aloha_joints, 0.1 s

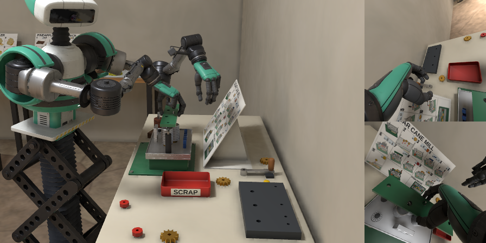R joints 86 1 -84 102 45 -92 81, 395 178 203, 0 1 -100, 96 29 1, 52, tips 15 13 125, 24 80 126, 7 80 125, -10 42 56, -22 42 51. L joints 69 35 -40 99 62 -88 11, 555 115 291, 0 0 -100, -82 57 0, 33, tips 15 -23 125, 23 -71 125, 6 -71 125, -10 -40 66, -21 -39 60. Torso joints 264. Base. Camera 961 -1244 692, -32 89 -33, 94 34 0
[1.197, 0.614, -0.699, 1.736, 1.080, -1.537, 0.191, 0.34, 0.015, -0.023, 0.125, 0.023, -0.071, 0.125, 0.006, -0.071, 0.125, -0.010, -0.040, 0.066, -0.021, -0.039, 0.060, 1.505, 0.009, -1.466, 1.779, 0.778, -1.602, 1.405, 0.54, 0.015, 0.013, 0.125, 0.024, 0.080, 0.126, 0.007, 0.080, 0.125, -0.010, 0.042, 0.056, -0.022, 0.042, 0.051, 0.264, 0.000, 0.000, 0.000]

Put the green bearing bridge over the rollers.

[1.197, 0.614, -0.699, 1.737, 1.079, -1.538, 0.192, 0.34, 0.015, -0.023, 0.125, 0.023, -0.071, 0.125, 0.006, -0.071, 0.125, -0.010, -0.041, 0.066, -0.021, -0.040, 0.059, 1.502, 0.007, -1.468, 1.779, 0.774, -1.601, 1.407, 0.39, 0.017, 0.043, 0.118, 0.023, 0.064, 0.122, 0.005, 0.066, 0.121, -0.010, 0.042, 0.056, -0.021, 0.041, 0.052, 0.264, 0.000, 0.000, 0.000]
